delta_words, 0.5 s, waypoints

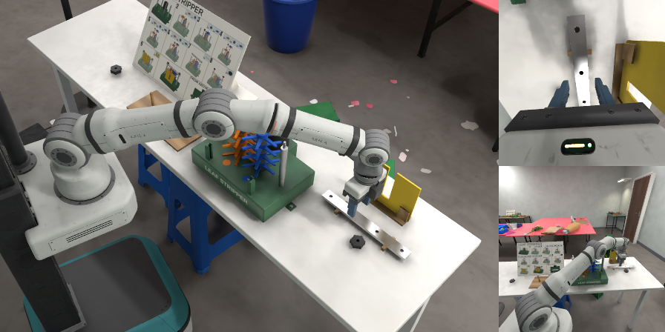R 297 1190 907, -1 100 0, 73 0 68, 48. Base. Camera 1252, 1 75 66, 100 -1 0

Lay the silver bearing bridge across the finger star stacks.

R down 39 B500500500
